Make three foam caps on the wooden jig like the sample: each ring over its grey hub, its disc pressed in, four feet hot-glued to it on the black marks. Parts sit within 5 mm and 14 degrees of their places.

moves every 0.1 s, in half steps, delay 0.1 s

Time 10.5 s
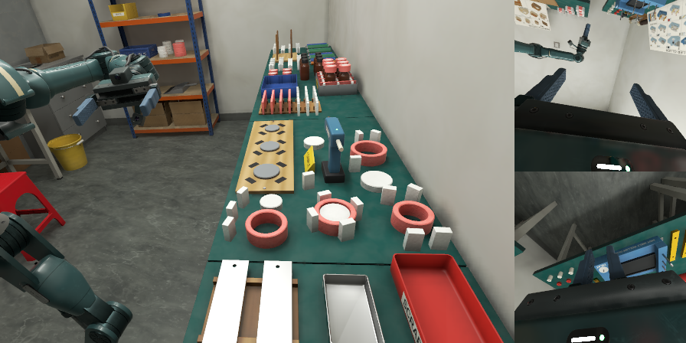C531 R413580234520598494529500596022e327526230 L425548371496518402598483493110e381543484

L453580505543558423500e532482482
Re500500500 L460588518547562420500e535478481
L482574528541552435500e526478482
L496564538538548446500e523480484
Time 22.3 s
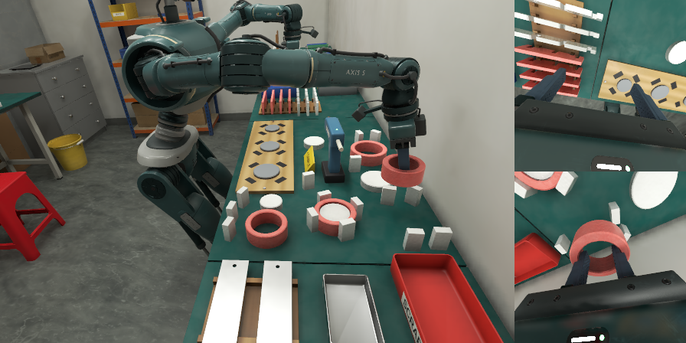C531 R572592399520598494529500596039e489527382 L528581560500600500490500401110e478525617

R457434588500476500500
R455444593500474500500
R452456597501474502500
R450468602501476502500e501472513
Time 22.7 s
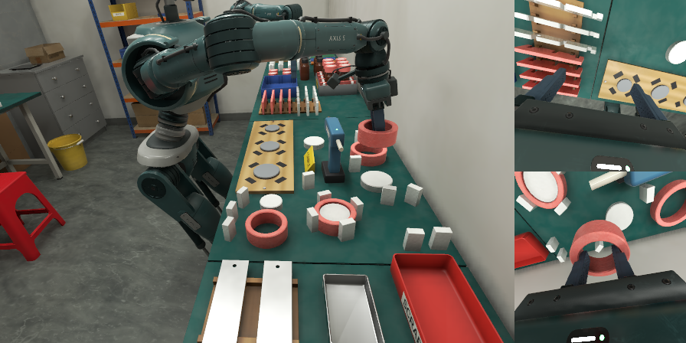C531 R561579419521598498510500599039e485520382 L528581560500600500490500401110e478525617

R448480604500478500500e505472518
R447490606500478500500e509476521
R447496606502478501500
R447500606502480501500
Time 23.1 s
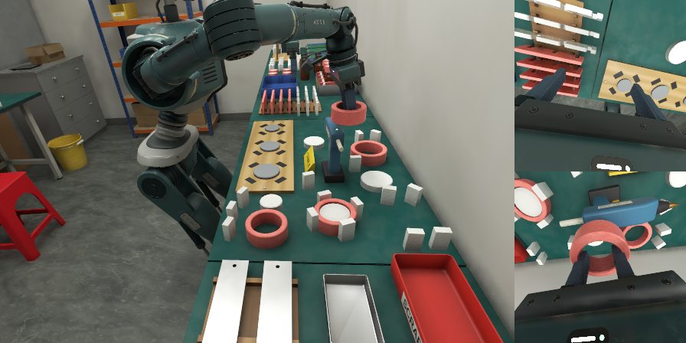C531 R549576442521598501493500600039e487514386 L528581560500600500490500401110e478525617

R446502605499480502500
R446500605499478502500e526482547
R446500605502478501500e527480553
R447500606502480501500e527482559
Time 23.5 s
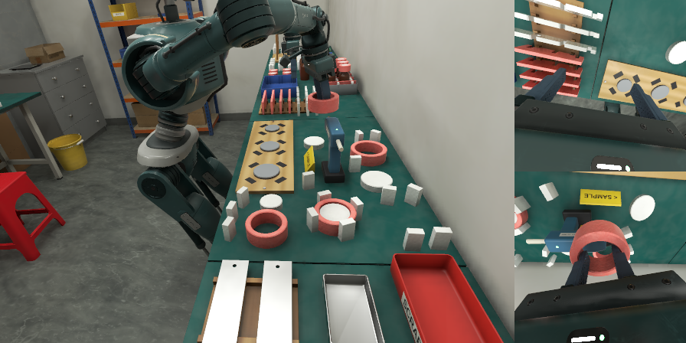C531 R537576466520598504477500597039e493510396 L528581560500600500490500401110e478525617

R447500606500480500500
R447500606500480500500
R446500605502480501500
R446500605502480501500e520488583
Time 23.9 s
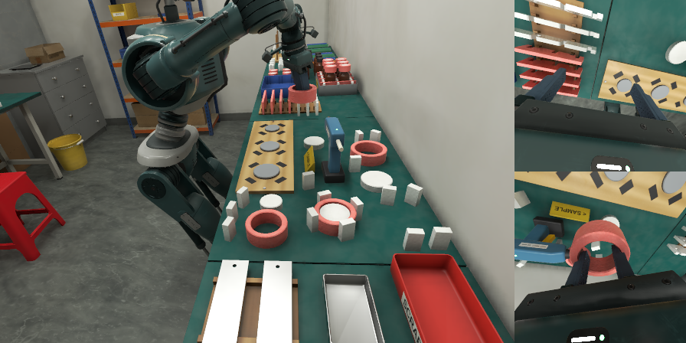C531 R524576490519598507463500593039e499508413 L528581560500600500490500401110e478525617

R446500605500478500500e516488590
R447500606500478500500e512494591
R448504604500480500500e508500591
R448510604502478501500e505506595
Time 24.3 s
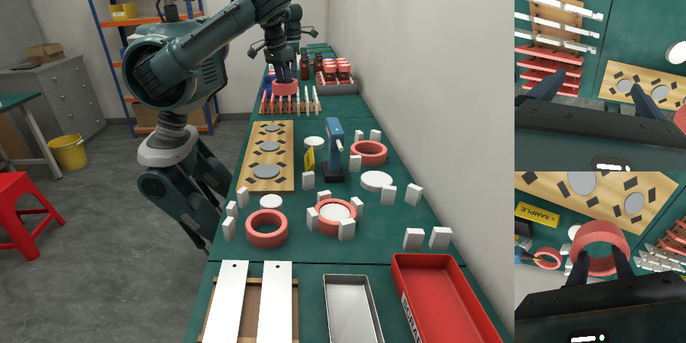C531 R512577513518598510448501585039e502506434 L528581560500600500490500401110e478525617

R452532597502474501500
R460558584500472500500
R477588554500474500500
R492608527502476499500
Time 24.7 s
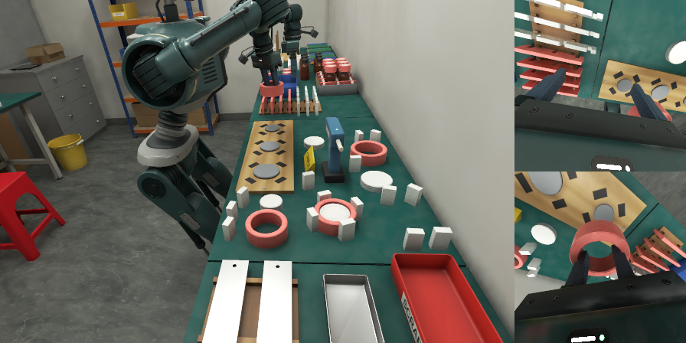C531 R503589531515598513432501573039e503514452 L528581560500600500490500401110e478525617

R502612509502480499500e512554522
R503606503500486500500e511556520
R502586501500492500500e514566508
R500562500e514564494
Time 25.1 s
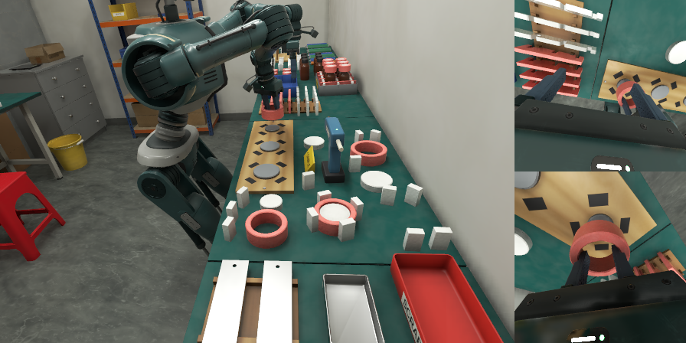C531 R503612533514598515424500565039e506528456 L528581560500600500490500401110e478525617

R501532498e508540494
R501510498e503516497
hold
hold
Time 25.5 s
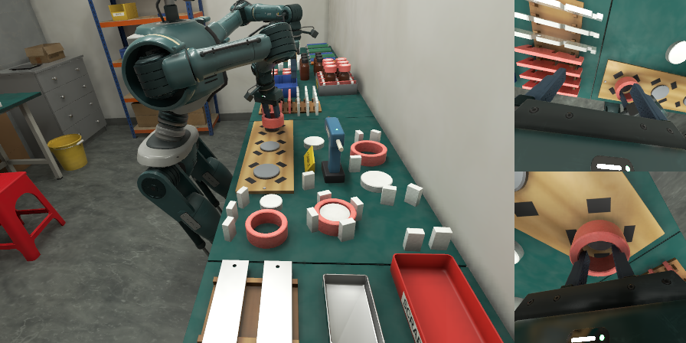C531 R503616532514598516424500565039e507533455 L528581560500600500490500401110e478525617

R496510501e502518501
R491522504e503540503
R491524502e502536499
R496520499e501528498 Le499508502
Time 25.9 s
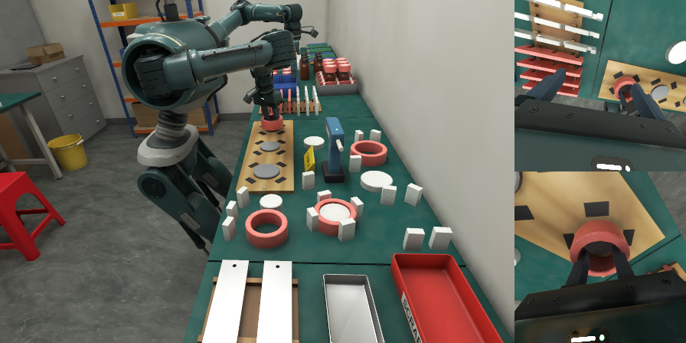C531 R502620533514598516424500565039e508539455 L528581560500600500490500401110e478525617

R500512500e502520499
hold
hold
hold
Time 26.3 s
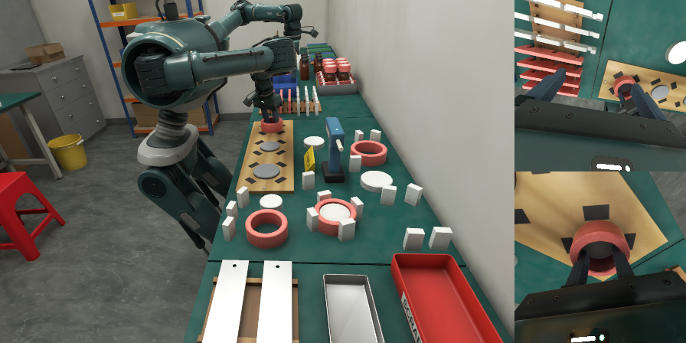C531 R502621533514598516424500565039e508541454 L528581560500600500490500401110e478525617

R500500500500500500490
R500500500500500500490
R500500500500500500490
R500500500500500500493
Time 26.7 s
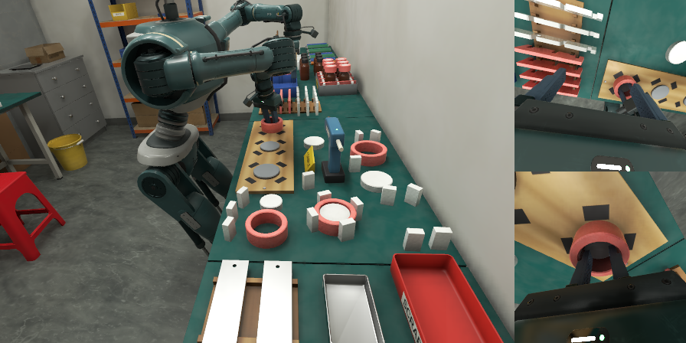C531 R502621533514598516424500565028e508541454 L528581560500600500490500401110e478525617

hold
hold
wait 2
R495470495
R495438488
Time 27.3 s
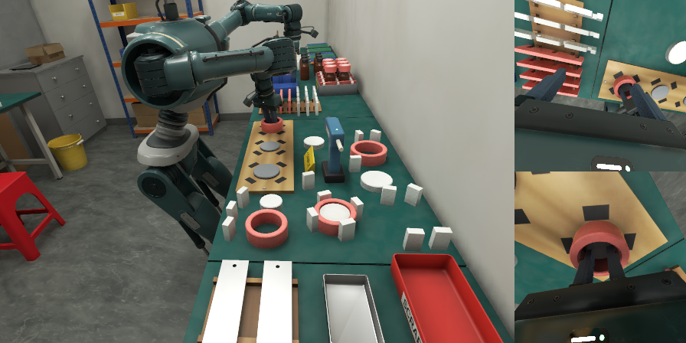C531 R502619532514598516424500565022e508540454 L528581560500600500490500401110e478525617

R512426479500498500500
R536430469500494500500
R568456457500490500500
R595486450500488500525e505494437
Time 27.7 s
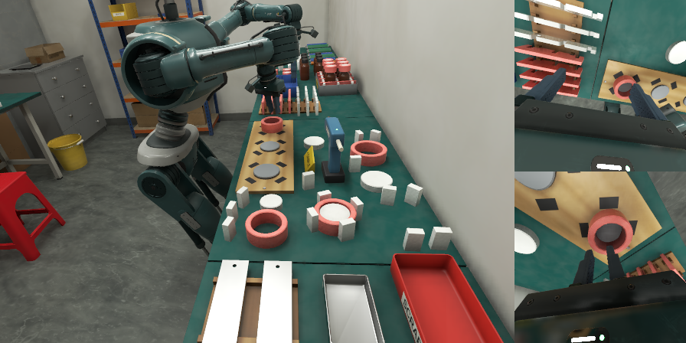C531 R510605525514598516421501562022e510533443 L527581560500600500490500401110e478525617

R604500446499488502500
R607500443498488501500
R602500439500486500500
R598500432500486500500
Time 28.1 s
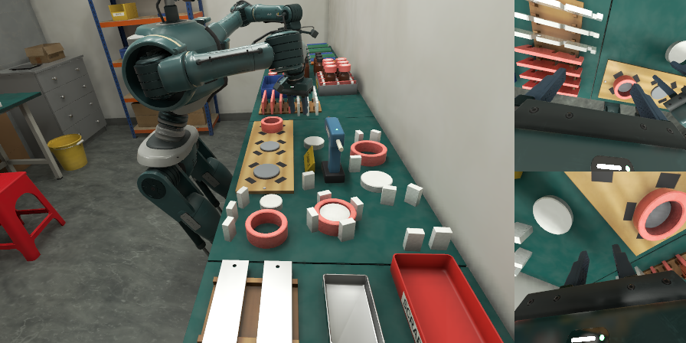C531 R533604513511598518416500554047e510536431 L528581560500600500490500401110e478526617

R596500425500486500500e498512456
R591500422500486500500e498508464
R585500418500484500500 Le501496498
R580500414500484500500
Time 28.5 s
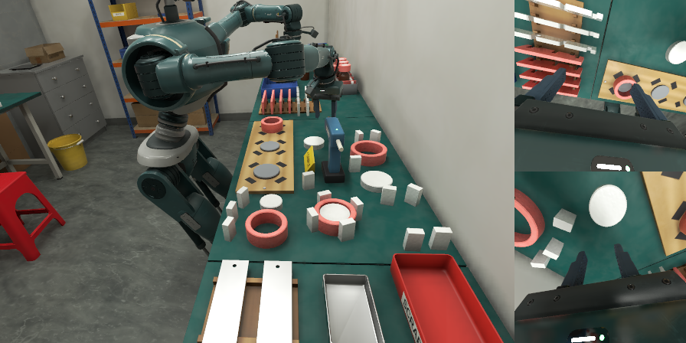C531 R554604496509598519410500544047e510539422 L528581560500600500490500401110e478525617

R575498409500484500500
R570500405498484499500
R566498406498484499500
R557498408500486500500
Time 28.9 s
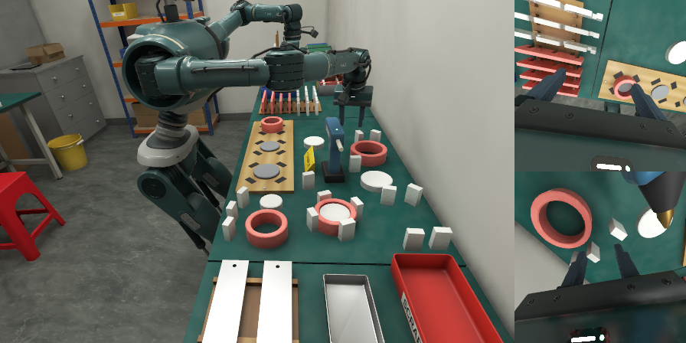C531 R570604475507598520406500533047e509542416 L528581560500600500490500401110e478525617

R544500423500488500500
R530502444500492500500
R516498473501496498500
hold
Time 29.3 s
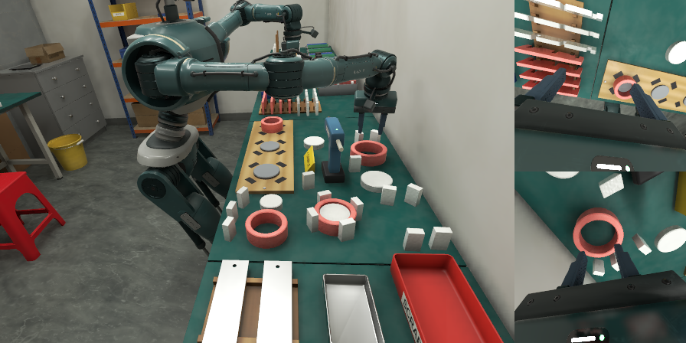C531 R577604462505598521404500527047e508544415 L528581560500600500490500401110e478525617

R500500500
hold
R501506502
R502528509e506508514
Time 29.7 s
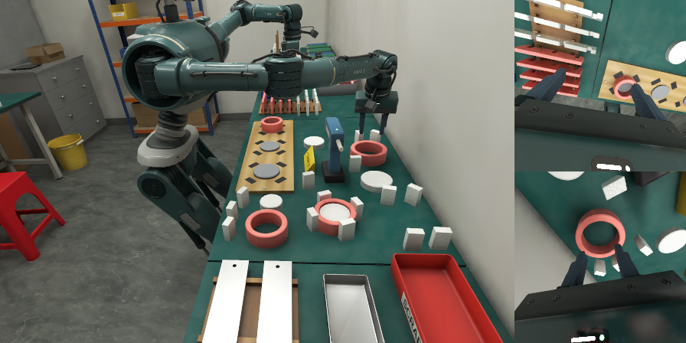C531 R577604462506598520404500527047e508544415 L528581560500600500490500401110e478525617

R504554516e508522525
R505568518
R503570518
R503562513
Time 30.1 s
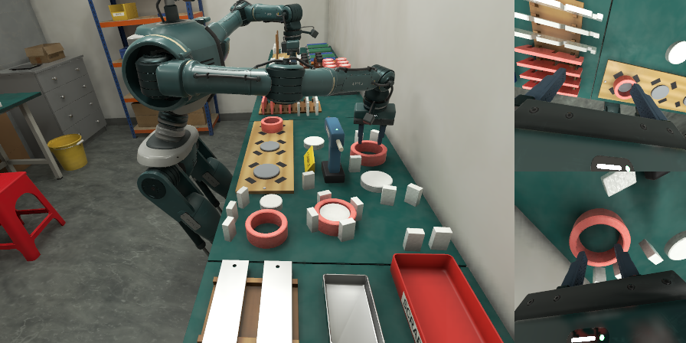C531 R578618466506598520404500527047e509551421 L528581560500600500490500401110e478525617

R502544509498500499500
R501522504
R501506502500500500500
hold
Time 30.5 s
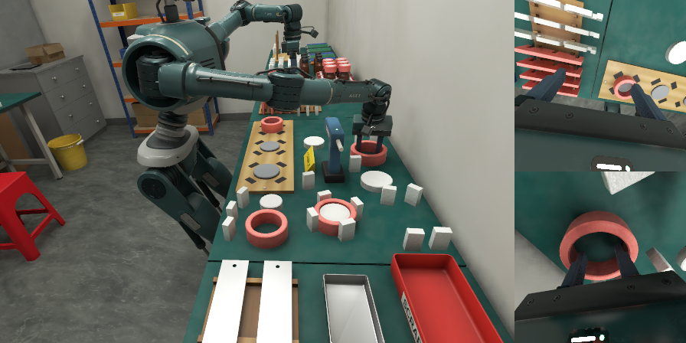C531 R579624467506598520404500527047e509555424 L528581560500600500490500401110e478525617

R500500500
R500500500500500500520
hold
hold
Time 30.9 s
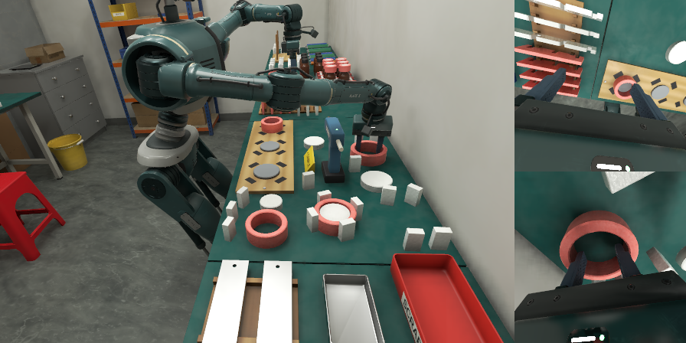C531 R579624467506598520404500527059e509555424 L528581560500600500490500401110e478525617

hold
hold
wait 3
R499468496
R498434493
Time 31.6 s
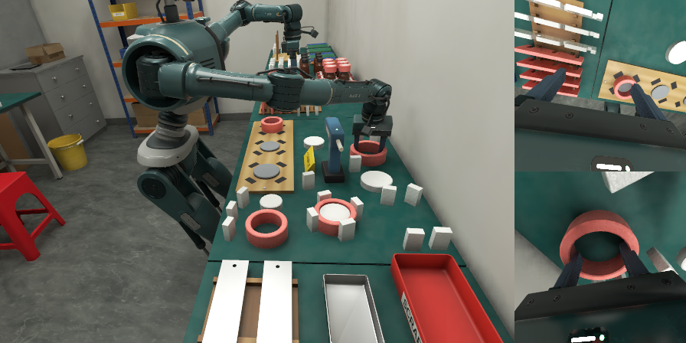C531 R578624467505598520404500527064e509553423 L528581560500600500490500401110e478525617

R498406491500496500500e501446475
R496390491500492500500e500434477
R497382495500484500500
R495380496499476502500
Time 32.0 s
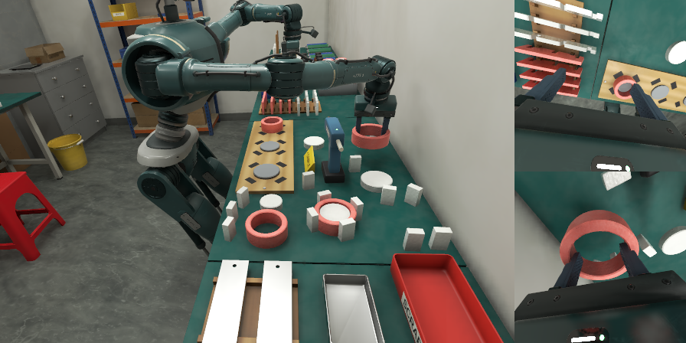C531 R578602465505598520403501522064e509540418 L528581560500600500490500401110e478525617

R484382498499468502500
R469386498502460501500
R443402490502456501500e483448458
R416422483500454500500
